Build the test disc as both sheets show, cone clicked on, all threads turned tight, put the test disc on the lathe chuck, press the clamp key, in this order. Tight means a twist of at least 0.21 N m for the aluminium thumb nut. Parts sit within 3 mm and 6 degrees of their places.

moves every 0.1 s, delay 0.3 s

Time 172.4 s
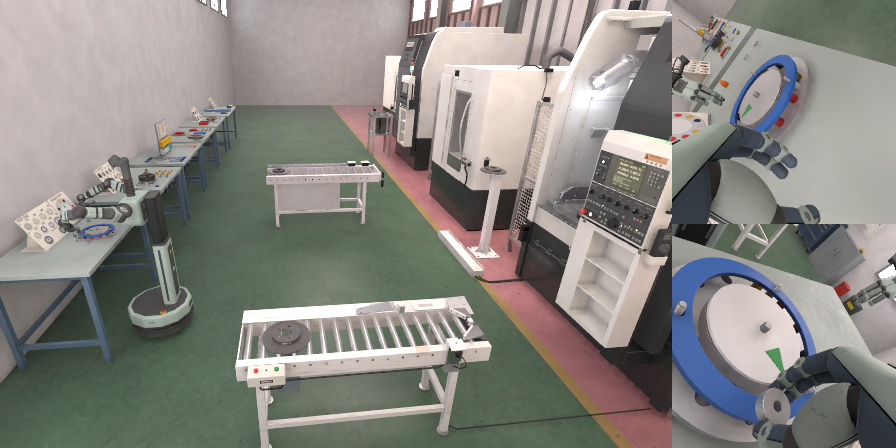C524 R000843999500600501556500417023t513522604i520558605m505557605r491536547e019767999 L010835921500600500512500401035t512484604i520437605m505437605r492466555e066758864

R501501467500481500500
R502503477500489500500
R502505487
R502503496
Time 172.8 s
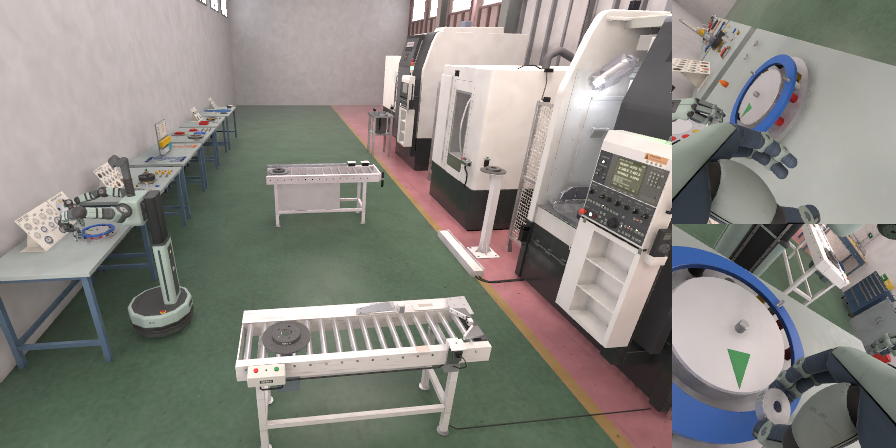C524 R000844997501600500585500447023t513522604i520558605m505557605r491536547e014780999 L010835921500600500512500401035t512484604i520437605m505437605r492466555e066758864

hold
hold
hold
hold
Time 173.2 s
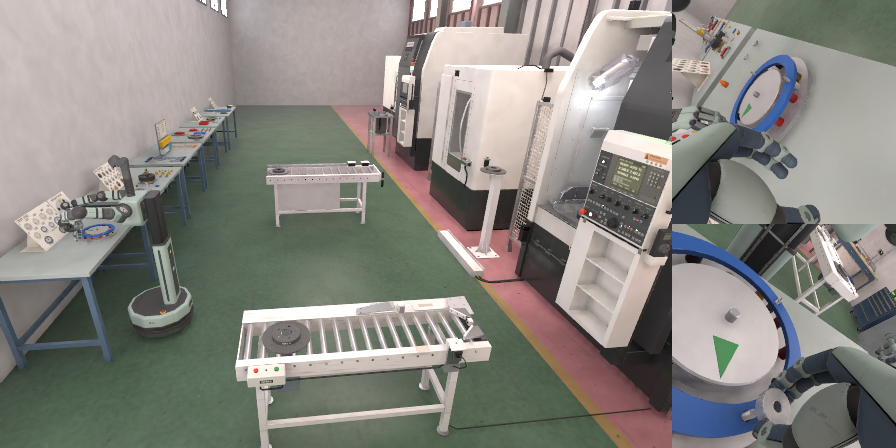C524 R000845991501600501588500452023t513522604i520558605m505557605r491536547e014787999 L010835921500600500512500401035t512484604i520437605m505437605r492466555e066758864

hold
R503500502
R503500503
hold
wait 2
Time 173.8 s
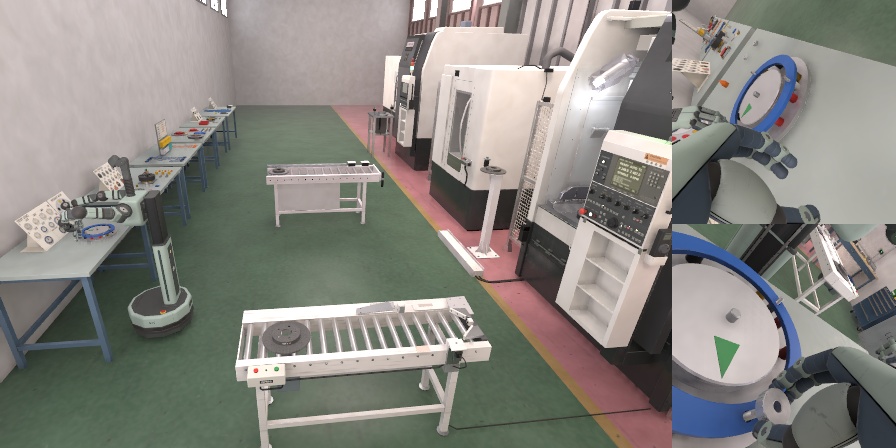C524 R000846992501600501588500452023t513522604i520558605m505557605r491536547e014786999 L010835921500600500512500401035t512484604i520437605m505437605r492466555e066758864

R503502500
R504505499
R503508499
R503510500
R503510501
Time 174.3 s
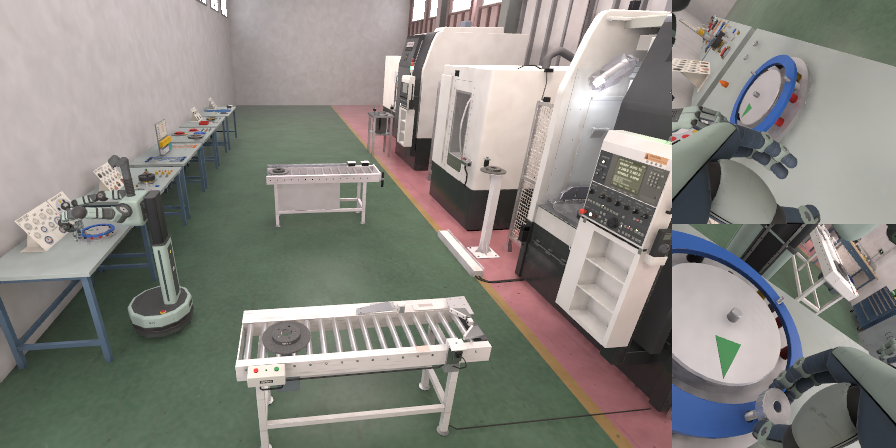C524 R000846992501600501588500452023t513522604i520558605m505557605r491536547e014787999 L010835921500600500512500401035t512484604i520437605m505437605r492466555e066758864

R503508501499500501500
R503506501
R502504502
R502502501
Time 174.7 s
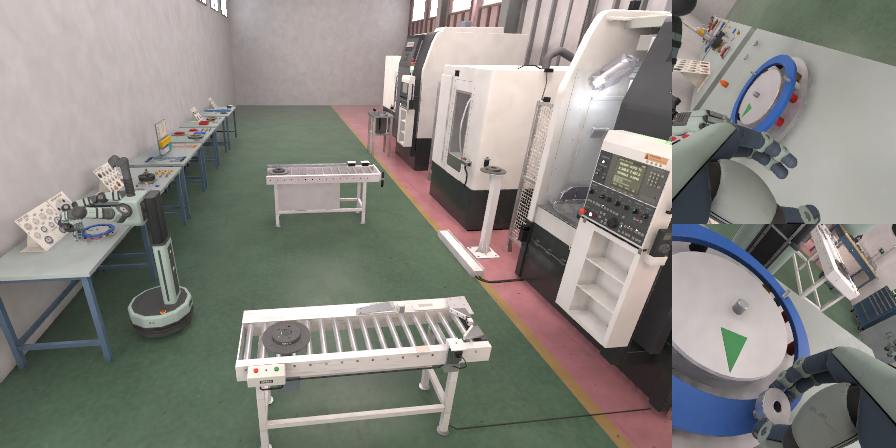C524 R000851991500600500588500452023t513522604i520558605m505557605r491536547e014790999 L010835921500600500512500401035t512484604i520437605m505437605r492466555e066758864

hold
hold
R502501501501510500500
R502501501501523500500t501519494i498488497r500501500
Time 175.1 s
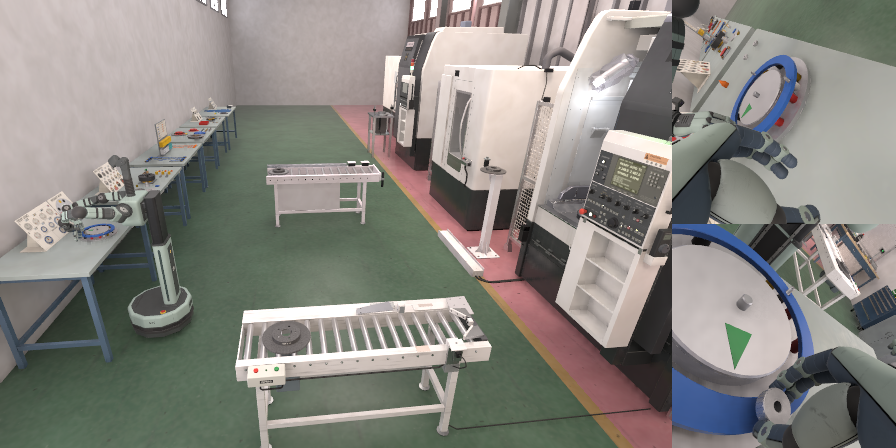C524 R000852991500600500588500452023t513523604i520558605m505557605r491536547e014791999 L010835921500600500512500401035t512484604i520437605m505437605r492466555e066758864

R503501501500536501500
R503501500499546501500
R503501500499552500500e509449524
R502501499499553500500
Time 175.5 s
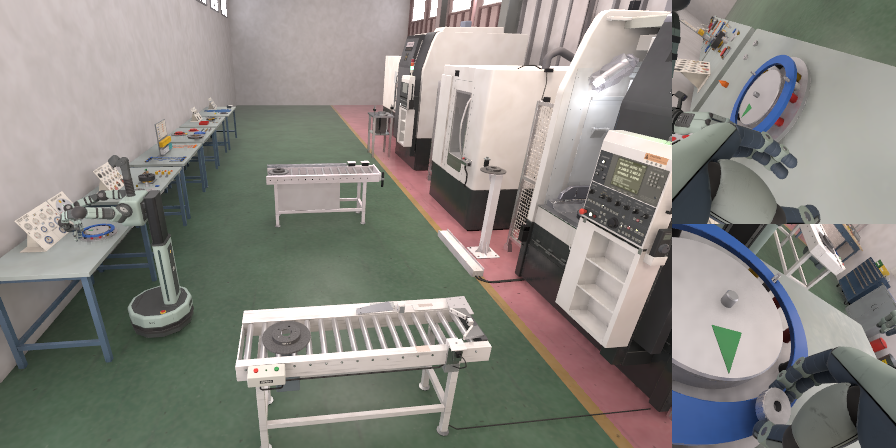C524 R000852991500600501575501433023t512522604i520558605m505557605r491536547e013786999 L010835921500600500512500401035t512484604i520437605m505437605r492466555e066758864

R502501499500553500500
R502501499500553500500
R502501498500553500500t504522493i499491497m500493497
R502501498500553500500
